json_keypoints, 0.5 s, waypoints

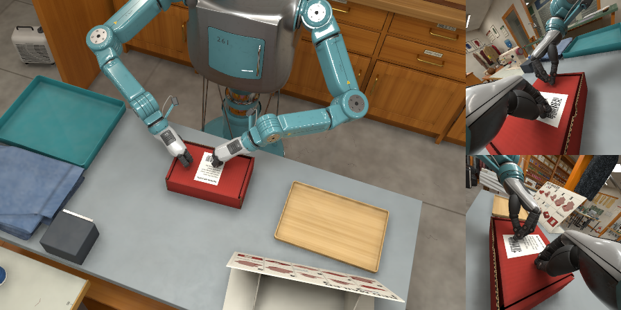R 532 -30 88, -12 32 -94, 70 70 15, 0, tips 14 47 123, 23 51 125, 5 50 122. L 502 64 86, -9 -32 -94, -75 64 -14, 0, tips 12 -56 119, 20 -47 123, 4 -43 119. Base. Camera 1305 332 1337, -55 -15 -82, -31 95 3
{"right": {"points": [546.4, -67.5, 200.8, 525.0, -36.6, 86.4, 539.0, -22.6, 89.3], "thumb": [14.4, 47.5, 122.6], "index": [22.6, 51.1, 125.4], "middle": [4.9, 50.2, 122.2]}, "left": {"points": [513.2, 102.3, 198.9, 494.3, 70.6, 84.3, 509.4, 57.8, 87.1], "thumb": [12.4, -55.8, 119.1], "index": [19.9, -46.9, 123.1], "middle": [4.5, -42.5, 119.4]}, "base": [0.0, 0.0, 0.000]}

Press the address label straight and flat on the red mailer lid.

{"right": {"points": [547.0, -68.7, 193.9, 524.8, -38.7, 79.4, 538.9, -24.6, 82.1], "thumb": [18.8, 70.6, 111.0], "index": [19.0, 33.2, 116.7], "middle": [5.0, 45.1, 120.5]}, "left": {"points": [486.8, 77.2, 195.5, 466.9, 45.6, 81.0, 482.0, 32.7, 83.7], "thumb": [18.5, -70.5, 111.4], "index": [19.4, -35.8, 116.8], "middle": [4.8, -41.4, 120.4]}}
